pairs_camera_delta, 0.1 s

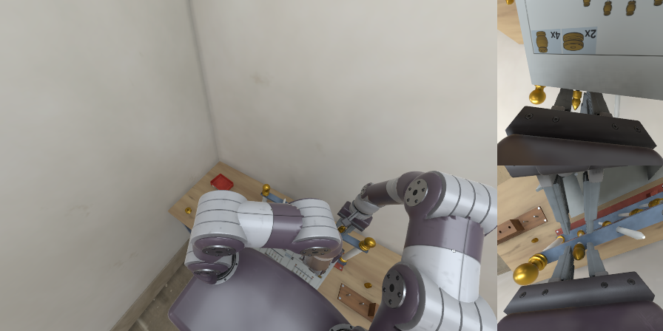R 380 256 701, -10 73 68, -70 -54 47, 27. L 342 291 693, 62 3 78, -61 -60 51, 28. Base. Camera 972, 0 -66 -76

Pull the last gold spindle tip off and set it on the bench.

R: position x=+0 y=+0 z=+0 grip=-27 | L: position x=+0 y=+0 z=+0 | base forward=+0 left=+0 turn_left=+0.0
